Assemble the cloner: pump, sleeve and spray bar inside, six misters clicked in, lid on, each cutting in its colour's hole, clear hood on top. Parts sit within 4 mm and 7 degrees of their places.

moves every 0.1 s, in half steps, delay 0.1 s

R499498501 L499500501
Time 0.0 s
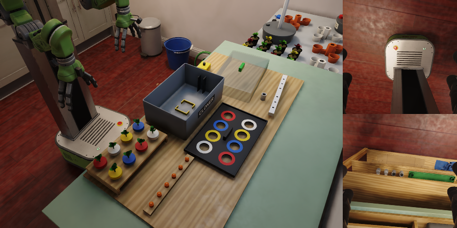C545 R403664439500600500545500589126t518426647i518574647m482574647r482426647e352627492 L439664537500600500455500411126t518574647i518426647m482426647r482574647e389629589

R499492501 L499494501
R499480501e500482500 L499480501e500480500
R499464501e500466500 L499462501e500464500
R499450501e500452500 L499448501e501456499
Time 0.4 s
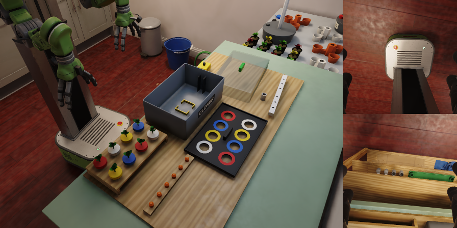C545 R403661439500600500545500589126t518426647i518574647m482574647r482426647e353625492 L439661537500600500455500411126t518574647i518426647m482426647r482574647e389627589

R497446503e500450500 L497446503e501456499
R497450503e500454500 L499452501e500456500
R499462501e500462500 L499464501e500458500
R500480500e500478500 L499480501e499476501
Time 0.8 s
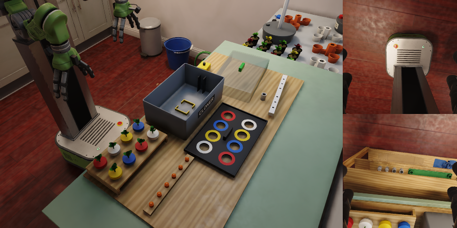C545 R402651439500600500545500589126t518426647i518574647m482574647r482426647e353615492 L439651537500600500455500411126t518574647i518426647m482426647r482574647e389617589

hold
hold
hold
hold
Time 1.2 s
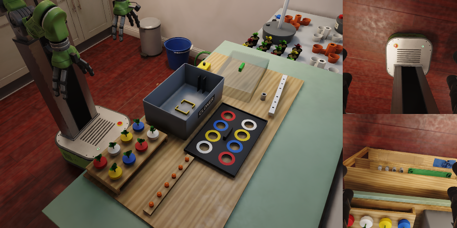C545 R403649439500600500545500589126t518426647i518574647m482574647r482426647e353613492 L439649537500600500455500411126t518574647i518426647m482426647r482574647e389614589

R497498503 B501501499
B505506496
L500500503 B513514492
B521523487
B528531482
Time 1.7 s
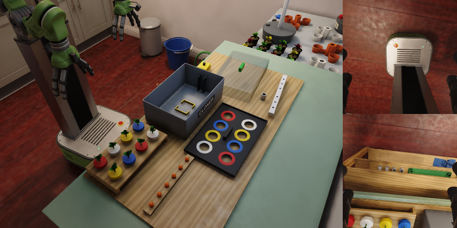C545 R403649439500600500546499589126t518426647i518574647m482574647r482426647e355613493 L440649537500600500454500411126t518574647i518426647m482426647r482574647e392614589

B534538478
B539544475
B543548473
B545550471
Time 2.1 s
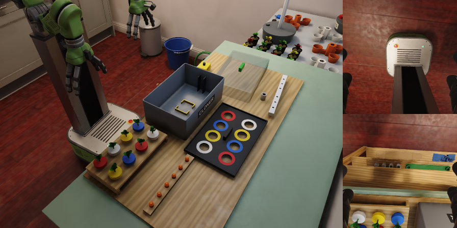C545 R416649444500600500551500586126t518426647i518574647m482574647r482426647e370613499 L459649539500600500449500414126t518574647i518426647m482426647r482574647e413614594

B547550470
B546549470
B544548471
B541546473
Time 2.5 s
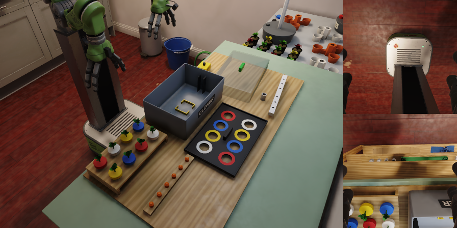C545 R431649447500600500558500582126t518426647i518574647m482574647r482426647e392613507 L481649539500600500442500418126t518574647i518426647m482426647r482574647e443614597

B536541476
B531534480
B525527484
B518520489
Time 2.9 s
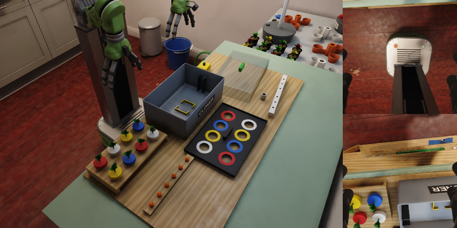C545 R447649450499600500564500577126t518426647i518574647m482574647r482426647e410613512 L505650537499600500436500423126t518574647i518426647m482426647r482574647e467614598

B509511494
hold
R493498501
hold
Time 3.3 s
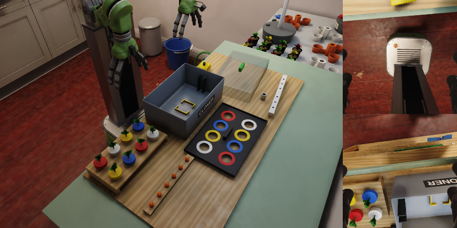C545 R452649450500600500566500575126t518426647i518574647m482574647r482426647e415613514 L512650536499600500434500425126t518574647i518426647m482426647r482574647e475614598

hold
hold
hold
hold
